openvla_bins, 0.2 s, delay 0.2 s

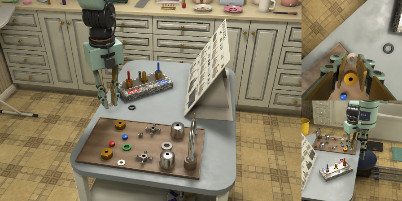R -160 0 1204, 3 83 56, 87 -29 39, 24. Base. Camera 765, -3 -83 -56

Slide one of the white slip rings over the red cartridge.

139 98 148 128 128 128 0 128 128 128
